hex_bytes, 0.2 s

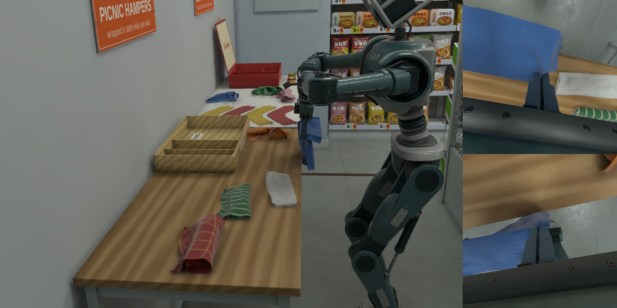R 273 559 1960, -11 99 0, 13 1 99, 2. L 248 561 1771, -11 99 2, -14 0 -99, 2. Base. Camera 706, -1 34 94, 100 4 0

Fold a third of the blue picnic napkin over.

8C880587A8027D57FEFED7377FB87D7FE829801FE6800800800
